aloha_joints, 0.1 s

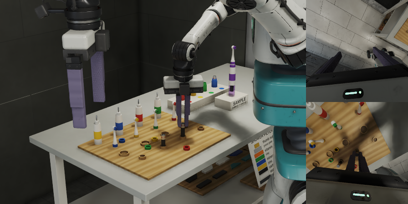R joints 77 58 -108 118 -114 72 -37, 362 -268 70, 2 -7 -100, -97 -23 0, 13. L joints -33 129 32 83 123 -87 13, 471 422 392, 0 0 -100, 0 -100 0, 128. Torso joints 388. Base. Camera 178 1340 769, 16 -92 -36, -99 -17 -2
[-0.572, 2.254, 0.555, 1.443, 2.143, -1.523, 0.235, 1.00, 1.339, 1.012, -1.876, 2.061, -1.983, 1.251, -0.649, 0.10, 0.388, 0.000, 0.000, 0.000]

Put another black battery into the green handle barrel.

[-0.571, 2.254, 0.555, 1.445, 2.143, -1.523, 0.236, 1.00, 1.396, 1.086, -1.872, 2.102, -1.935, 1.278, -0.703, 0.00, 0.388, 0.000, 0.000, 0.000]
